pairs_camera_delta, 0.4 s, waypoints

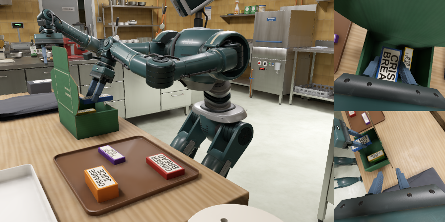R -479 -206 1172, 21 95 -24, -93 12 -35, 35. L -281 -52 1060, -38 92 -2, -56 -22 80, 54. Base. Camera 372, -1 -96 -28

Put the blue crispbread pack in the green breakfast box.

R: position x=-17 y=+12 z=-3 rotation rx=+10.9 ry=-13.3 rz=+2.2 grip=-2 | L: position x=+1 y=+1 z=-2 rotation rx=+0.4 ry=+0.2 rz=+0.2 grip=-2 | base forward=+0 left=+0 turn_left=+0.0
